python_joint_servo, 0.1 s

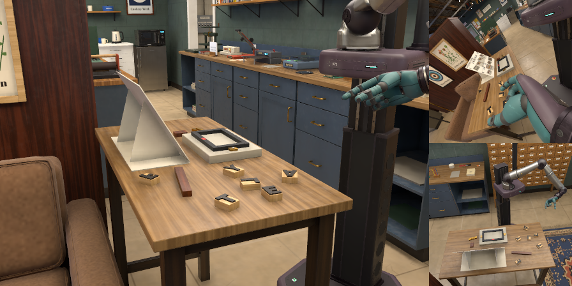R joints -57 65 -16 71 -35 93 -137, 509 207 281, 70 -61 -36, -69 -71 -13, 48, tips 15 3 126, 15 88 125, 6 44 75, -10 40 66, -22 39 60. Torso joints 899. Base. Camera 1379 609 450, -69 -66 -29, -69 72 -1
arm.servo_j([-1.000, 1.142, -0.285, 1.235, -0.617, 1.619, -2.398])
arm.gripper.move(0.048)
arm.move_thumb(0.015, 0.003, 0.126)
arm.move_index(0.015, 0.088, 0.125)
arm.move_middle(0.006, 0.044, 0.075)
arm.move_ring(-0.010, 0.040, 0.066)
arm.move_little(-0.022, 0.039, 0.060)
torso.move(0.899)
base.move(0.000, 0.000, 0.000)

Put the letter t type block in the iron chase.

arm.servo_j([-0.894, 1.072, -0.283, 1.307, -0.490, 1.306, -2.116])
arm.gripper.move(0.046)
arm.move_thumb(0.015, 0.006, 0.124)
arm.move_index(0.015, 0.087, 0.126)
